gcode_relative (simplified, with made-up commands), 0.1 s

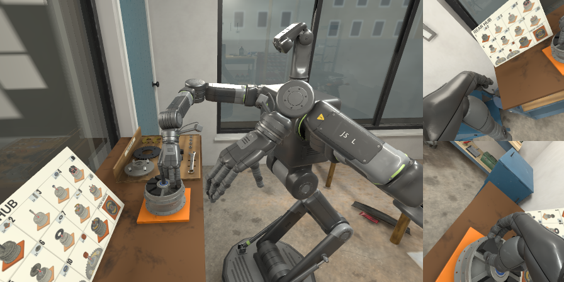R 474 63 131, 0 0 -100, 17 99 0, 24, tips 15 27 124, 24 66 125, 6 65 125, -10 42 56, -22 42 51. L 359 364 301, 0 -1 -100, -100 0 0, 96, tips 15 12 123, 21 -106 124, 4 -106 125, -13 -107 122, -28 -104 102. Base. Camera 511 765 617, -21 -88 -43, -97 23 0

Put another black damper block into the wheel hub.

T1 G91 G1 X0.2 Y-0.6 Z-3.8 A0.0 B0.0 C0.0 S8.6
